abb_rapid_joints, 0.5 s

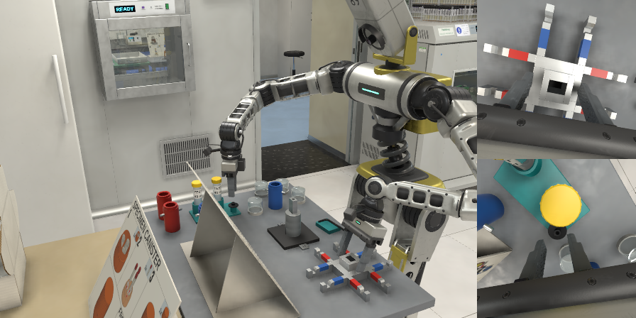R joints 71 44 -88 89 -103 79 78, 474 -224 87, 0 0 -100, -52 -85 0, 34. L joints 10 58 -49 132 -157 79 64, 320 225 42, 36 1 -93, 2 -100 0, 70. Torso joints 475. Base. Camera 959 1025 722, -35 -86 -36, -92 39 -3
T_ROB_R: MoveAbsJ [71.1,44.2,-87.7,89.5,-103.4,79.0,77.7], vmax, fine, tool0;
T_ROB_R: g_MoveTo 33.5;
T_ROB_L: MoveAbsJ [9.6,57.6,-49.2,132.3,-156.8,78.7,63.8], vmax, fine, tool0;
T_ROB_L: g_MoveTo 69.8;
Set_torso [474.6];
Set_base [0.0,0.0,0.0];

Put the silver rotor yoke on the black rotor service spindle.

T_ROB_R: MoveAbsJ [71.1,44.2,-87.7,89.6,-103.5,78.9,77.7], vmax, fine, tool0;
T_ROB_L: MoveAbsJ [9.8,57.8,-48.9,132.9,-156.3,79.4,63.8], vmax, fine, tool0;
T_ROB_L: g_MoveTo 31.8;
Set_base [0.1,0.2,0.0];
